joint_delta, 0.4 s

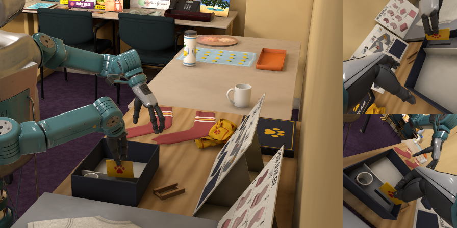R joints 87 15 -76 77 98 -67 -49, 518 38 133, 8 3 -100, -24 97 1, 0, tips 15 39 124, 22 53 125, 5 52 125. L joints 54 58 -36 123 58 -80 29, 501 252 162, 0 0 -100, -94 34 0, 96, tips 15 9 124, 22 -103 125, 4 -103 125. Torso joints 241. Base. Camera 1230 -1196 865, -37 85 -38, 91 41 2

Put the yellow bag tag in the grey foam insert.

R463517490531463543475500t500512496i499493497m500493496 Lt500500500i500501500m500499500 B500500500
